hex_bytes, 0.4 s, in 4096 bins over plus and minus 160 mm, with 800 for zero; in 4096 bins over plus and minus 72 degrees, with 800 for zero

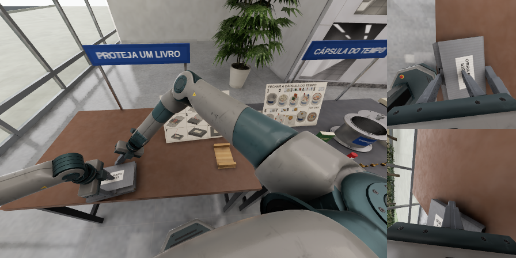R -420 660 341, -69 71 -18, 68 71 18, 0. L -396 638 212, -3 99 11, -25 -11 96, 65. Base. Camera 688, 0 74 67, 100 0 0

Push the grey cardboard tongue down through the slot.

800800800800800800FFA7FE8437FE8258048017F7800800800
